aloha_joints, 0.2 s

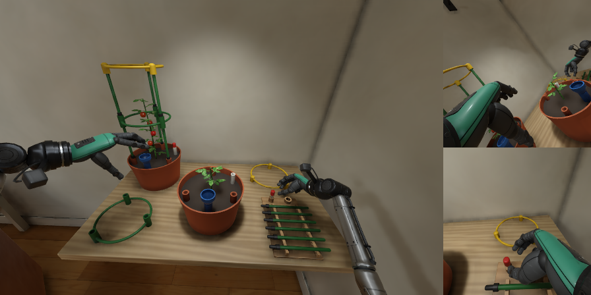R joints 33 14 12 81 35 -61 21, 661 -301 92, 27 59 -76, 91 -42 0, 32, tips 15 23 125, 24 70 125, 6 70 126, -10 40 66, -21 39 60. L joints 36 42 0 102 89 -61 -35, 587 229 307, 41 -45 -79, -54 59 -61, 96, tips 15 9 124, 21 -102 125, 4 -103 125, -12 -103 122, -27 -98 105. Torso joints 200. Base. Head -4 19. Camera 175 -7 574, 87 -7 -49, -7 -100 1
[0.620, 0.732, -0.001, 1.787, 1.558, -1.070, -0.612, 1.00, 0.015, 0.009, 0.124, 0.021, -0.102, 0.125, 0.004, -0.103, 0.125, -0.012, -0.103, 0.122, -0.027, -0.098, 0.105, 0.577, 0.244, 0.211, 1.418, 0.615, -1.066, 0.369, 0.33, 0.015, 0.023, 0.125, 0.024, 0.070, 0.125, 0.006, 0.070, 0.126, -0.010, 0.040, 0.066, -0.021, 0.039, 0.060, 0.200, 0.000, 0.000, 0.000, -0.071, 0.330]

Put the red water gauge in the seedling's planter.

[0.621, 0.732, -0.001, 1.786, 1.558, -1.070, -0.613, 1.00, 0.015, 0.009, 0.124, 0.021, -0.102, 0.125, 0.004, -0.102, 0.126, -0.013, -0.103, 0.122, -0.028, -0.101, 0.104, 0.581, 0.231, 0.199, 1.393, 0.605, -1.040, 0.365, 0.33, 0.015, 0.023, 0.125, 0.024, 0.070, 0.125, 0.006, 0.070, 0.126, -0.010, 0.040, 0.067, -0.020, 0.039, 0.060, 0.200, 0.000, 0.000, 0.000, -0.072, 0.332]
